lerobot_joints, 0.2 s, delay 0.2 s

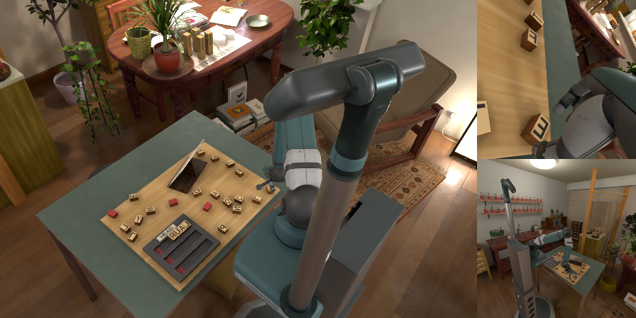R joints 46 60 125 -44 -15, 362 -305 54, -9 -13 -99, 83 -56 0, 28, tips 15 17 125, 15 77 125, 7 43 74. Torso joints 800. Base. Camera -179 559 1247, 45 -53 -72, -75 -66 3
{"j1.pos": 46.1, "j2.pos": 60.4, "j3.pos": 125.4, "j4.pos": -43.8, "j5.pos": -14.9, "grip.pos": 30, "thumb_x.pos": 14.7, "thumb_y.pos": 16.9, "thumb_z.pos": 124.6, "index_x.pos": 14.6, "index_y.pos": 77.2, "index_z.pos": 125.4, "middle_x.pos": 6.6, "middle_y.pos": 43.3, "middle_z.pos": 73.7, "t1.pos": 800.1, "forward.pos": 0.0, "left.pos": 0.0, "turn_left.pos": 0.0}

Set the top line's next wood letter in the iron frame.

{"j1.pos": 46.1, "j2.pos": 63.8, "j3.pos": 123.0, "j4.pos": -44.8, "j5.pos": -14.9, "grip.pos": 16, "thumb_x.pos": 14.9, "thumb_y.pos": 26.5, "thumb_z.pos": 124.6, "index_x.pos": 14.7, "index_y.pos": 68.3, "index_z.pos": 125.4, "middle_x.pos": 6.7, "middle_y.pos": 43.3, "middle_z.pos": 73.1, "t1.pos": 800.2, "forward.pos": -0.1, "left.pos": 0.0, "turn_left.pos": 0.0}
